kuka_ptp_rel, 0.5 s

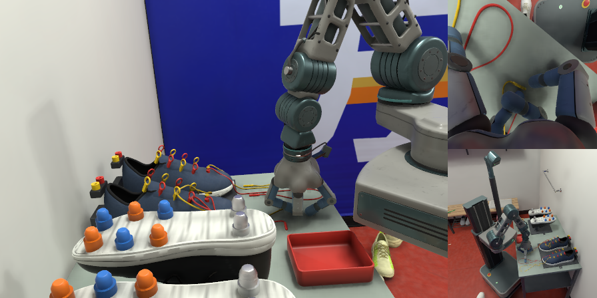R joints 35 -106 32 134 6 17 -61, 313 138 -2, 8 -9 -99, -64 76 -12, 84, tips 0 -126 135, 27 0 137, 0 -23 99, -8 0 130. Torso joints 573. Base. Camera -122 708 433, 72 -60 -34, -66 -75 -7

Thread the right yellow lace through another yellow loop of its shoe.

PTP_REL {A1 0.48, A2 1.10, A3 -8.09, A4 1.99, A5 0.26, A6 5.66, A7 -4.26}
GRIP(84.8)
SET_index({index_x 8.4, index_y 0.0, index_z 4.5})
